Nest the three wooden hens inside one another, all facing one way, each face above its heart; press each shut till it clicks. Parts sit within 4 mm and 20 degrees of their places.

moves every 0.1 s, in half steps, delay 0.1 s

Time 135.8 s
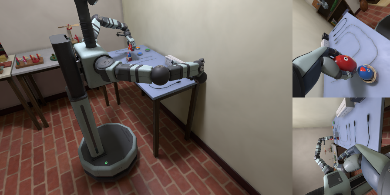C536 R543598482424450542493570571006t513526604i513552606m506537562r492534555e519585414 L458628636501600500431501573051t513494605i518431605m503431605r489436602e399559601

L475510505501514503500
hold
hold
L499498497500500500500
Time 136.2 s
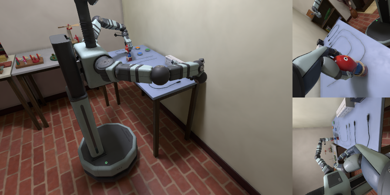C536 R543598482424450542493570571006t513526604i513552606m506537562r492534555e519585414 L452631638500600500441500581051t513494605i518431605m503430605r489436602e400561602

hold
L498500499
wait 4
L499498497
L501498496
hold
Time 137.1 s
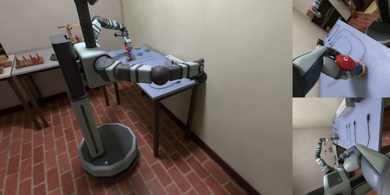C536 R543598482424450542493570571006t513526604i513552606m506537562r492534555e519585414 L452631638500600500441500581051t513494605i518431605m503430605r489436602e400561602

hold
hold
L499514497502502501500
L501532496
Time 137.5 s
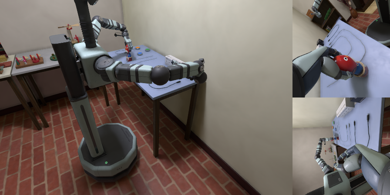C536 R543598482424450542493570571006t513526604i513552606m506537562r492534555e519585414 L452631637500600500441500581051t513494605i518431605m503430605r489436602e400561602

L497546498500500493500
L493550500496500483500
L486540503495500478500
L486524503495500478500
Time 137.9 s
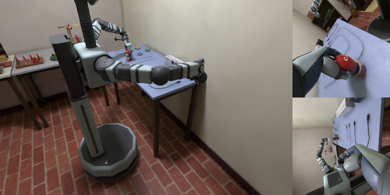C536 R543598482424450542493570571006t513526604i513552606m506537562r492534555e519585414 L452640637506600499442505581051t513494605i518431605m503430605r489436602e399565604

L488512500497500486500
L494508498
L499506497
L501504498
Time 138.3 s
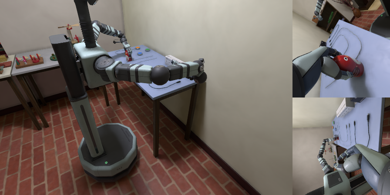C536 R543598482424450542493570571006t513526604i513552606m506537562r492534555e519585414 L450643638514599497442511581051t513494605i518431605m503430605r489436602e394570605

L504502498
L505500496501500503500
L505500496501500506500
L506500494502500508500
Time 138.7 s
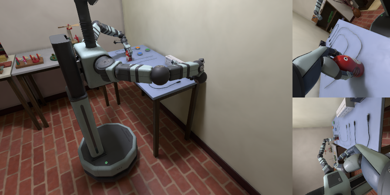C536 R543598482424450542493570571006t513526604i513552606m506537562r492534555e519585414 L451644637513599497442510581051t513494605i518431605m503430605r489436602e395570605

L508500495504500512500
L508500495505500515500
L508502495505500515500
L508502495505500515500
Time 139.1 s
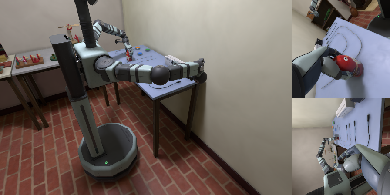C536 R543598482424450542493570571006t513526604i513552606m506537562r492534555e519585414 L453645637504600500442503581051t513494605i518431605m503430605r489436602e400568605

L505504496503500509500
L501504498
hold
hold
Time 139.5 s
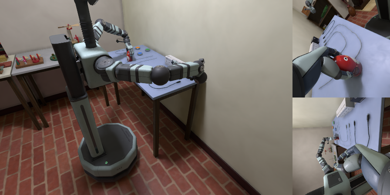C536 R543598481424450541493570571006t513526604i513552606m506537562r492534555e519585414 L454645637498600502442498581051t513494605i518431605m503430605r489436602e404567604

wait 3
L498506499t502473496i499516498m500510498
L498510499t502466493i499520497m500512497
L497514498t502465492
L498518499t502464491i500520496m501513497r500501500
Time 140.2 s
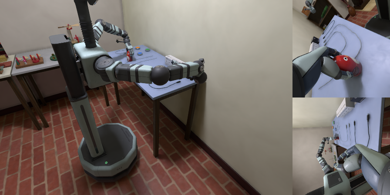C536 R543598481424450541493570571006t513526604i513552606m506537562r492534555e519585414 L454646637499600502442498581050t513494605i517431605m503431605r489436602e404567604

L498520499t502464492
L497520501
hold
L496520499
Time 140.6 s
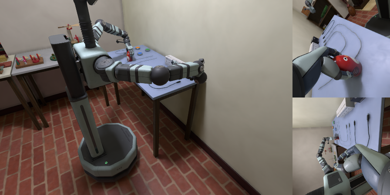C536 R543598481424450541493570571006t513526604i513552606m506537562r492534555e519585414 L454646636499600502442498581050t513495604i517432605m504432604r489437602e404568604

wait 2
L496508499t502468494i500517498m499510499
L496494499t501471495i500515498m499509499
L496480499t501474496i500513498m500509499
L496466499t501476497m500509499
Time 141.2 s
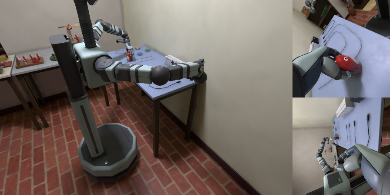C536 R543598482424450542493570571006t513526604i513552606m506537562r492534555e519585414 L454646636498600502442498581050t513494604i518432605m503431605r489437602e404567604

L497470498500500500500t501478498i500513499
L498484496t501479498i499512499
Lm500508499
Lt500479498
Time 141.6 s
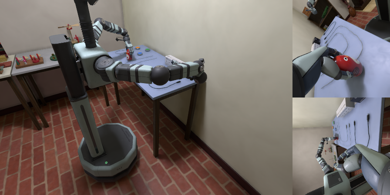C536 R543598481424450542493570571006t513526604i513552606m506537562r492534555e519585414 L454641636498600501442498581051t513495605i518431605m503431605r489437602e403565603

Lt500480498
hold
L498500499i500511498
L498510499
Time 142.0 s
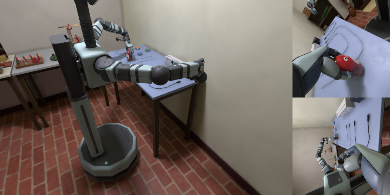C536 R543598482424450542493570571006t513526604i513552606m506537562r492534555e519585414 L454641637498600501442498581051t513495604i517431605m503431606r489437602e403565603

L498520499t500481498i500511499m501508498
L498520499
L498514499
L498506496
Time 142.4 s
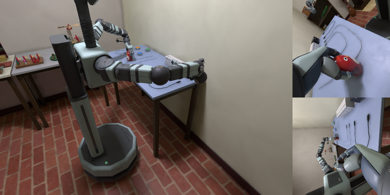C536 R543598482424450542493570571006t513526604i513552606m506537562r492534555e519585414 L454645637498600501442498581051t513495604i517431605m504431605r489437602e404567604

L498502496
hold
hold
Rt500497500i500503499 L498500499t500490500i500505500m500504500
Rt500493500i500507499 L498502499t500499500i500500501m500500501
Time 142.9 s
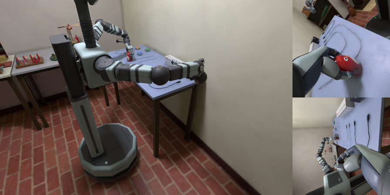C536 R543598482424450542493570571006t513526604i513552606m506537562r492534555e519585414 L454646637498600501442498581051t513495604i517431605m504431605r489437602e404567604

Rt500490500i500510500 Lt500501500i500499500m500499500r500499500
Rt500489500i500512500
Rt500488500i500512500 Lt500501500i500499499m500499499r500498500
Rt500488500i500511500 L498498499i500499500m500499500r500498500
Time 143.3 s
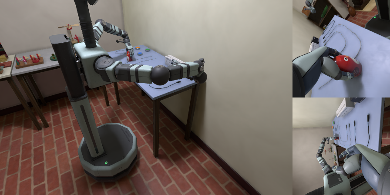C536 R543598482424450542493570571022t513516604i513564605m506537562r492534555e519585414 L454646637498600501442498581055t513497604i517430606m504430605r489436602e404567604

L498496499t500504500i500495500m500495500r500494500
L498490499t500507500i500491500m500491500r500488500
L499472497t500508500i500489500m500488500r500483500
L498452496t500505500i500491500r500486500
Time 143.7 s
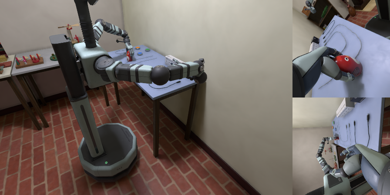C536 R543598482424450542493570571036t513506604i513573605m506537562r492534555e519585414 L454645637498600501442498581067t513503604i517423606m504423605r489428602e404567604

L494426491t500501500
L489408483
L480408465
L473422454
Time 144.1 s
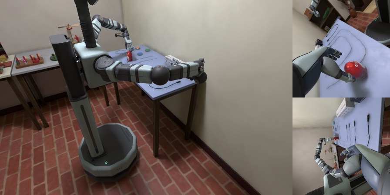C536 R543598482424450541493570571037t513505604i513573605m506537562r492534555e519585414 L453629635498600502441498581076t513505604i517416606m504417605r489417602e401559601

L478452464
hold
hold
hold
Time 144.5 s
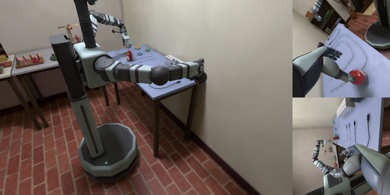C536 R543598481424450541493570571037t513505604i513573605m506537562r492534555e519585414 L449621629498600502441498581076t513505604i517416606m504417605r489416602e395550595

hold
hold
R498498496
R498498496
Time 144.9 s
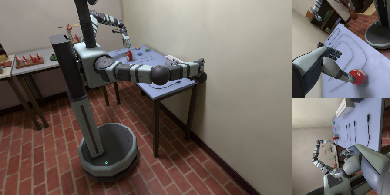C536 R543598482424450541493570571037t513505604i513573605m506537562r492534555e519585414 L449621629498600501441498581076t513505604i517416606m504417605r489416602e395550595

hold
hold
hold
hold
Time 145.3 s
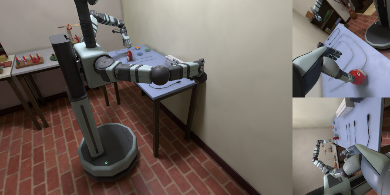C536 R543598481424450542493570571037t513505604i513573605m506537562r492534555e519585414 L449621629498600501442498581076t513505604i517416606m504417605r489416602e395550595

hold
hold
hold
R498500499
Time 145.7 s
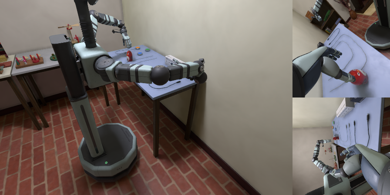C536 R543598481424450542493570571037t513505604i513573605m506537562r492534555e519585414 L449621629498600501442498581076t513505604i517416606m504417605r489416602e395550595

done
